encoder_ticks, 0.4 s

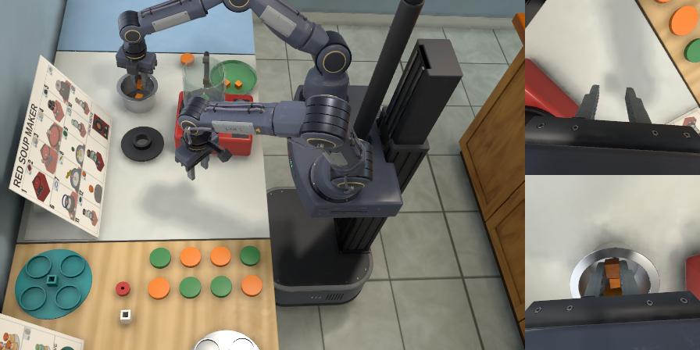R joints 0 58 3 51 -24 73 -64, 644 -210 924, -1 0 -100, -96 28 1, 20. L joints -4 24 9 97 -25 66 -21, 461 180 1013, 0 0 -100, 71 71 0, 38. Torso joints 520. Base. Camera 442 945 2168, -11 -54 -83, -99 6 9
2044,2711,2086,2625,1778,2884,1315,20,1999,2323,2148,3149,1758,2797,1811,38,520,0,0,2048

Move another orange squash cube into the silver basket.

2057,2740,2082,2646,1773,2831,1320,0,1999,2323,2148,3150,1758,2797,1811,38,520,0,0,2048
